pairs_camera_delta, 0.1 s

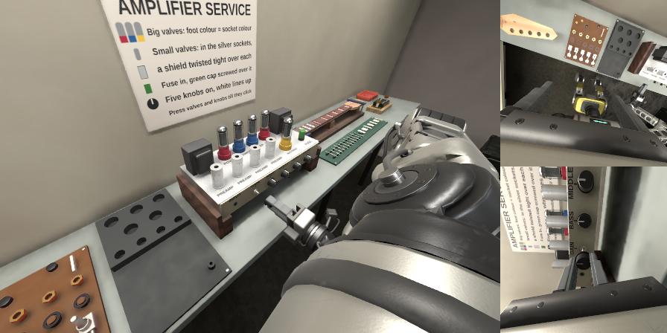R 60 103 534, -68 -45 58, 19 65 73, 24. L -351 -78 -33, 0 79 62, 67 -46 59, 110. Base. Head -48 38. Camera 497, 0 -79 -61

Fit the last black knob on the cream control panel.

R: position x=-5 y=-4 z=+5 rotation rx=+0.0 ry=+0.0 rz=+0.0 grip=-24 | L: position x=+0 y=+0 z=+0 | base forward=+0 left=+0 turn_left=+0.0
